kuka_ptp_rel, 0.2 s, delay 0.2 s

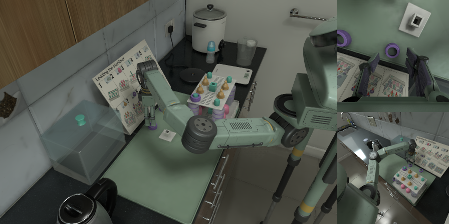R joints -38 103 83 88 77 98 120, 768 -70 926, -1 0 -100, -14 99 0, 62. Torso joints 616. Base. Camera 461 786 1701, 20 -75 -64, -97 -24 -2

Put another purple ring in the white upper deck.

; hold
